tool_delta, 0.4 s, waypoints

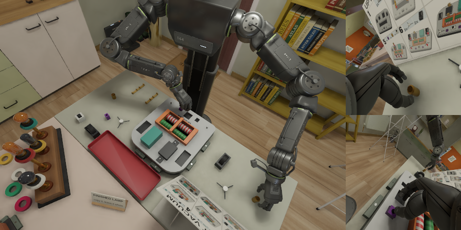R 91 726 566, 0 100 0, 77 0 -64, 22, tips 13 22 104, 20 57 106, 5 57 106, -8 34 55, -18 32 50. L 386 758 133, 0 100 0, 8 0 100, 40, tips 12 -13 104, 20 -66 106, 5 -66 106, -8 -33 56, -18 -33 50. Base. Camera 813, 3 82 57, 100 -4 0

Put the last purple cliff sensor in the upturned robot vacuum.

R497497491500500502509t499493500i499506499m500507499r500500499l500500500 L500500501500500500501t500500500i500500500m500500500r500500500l500500500 B500500500
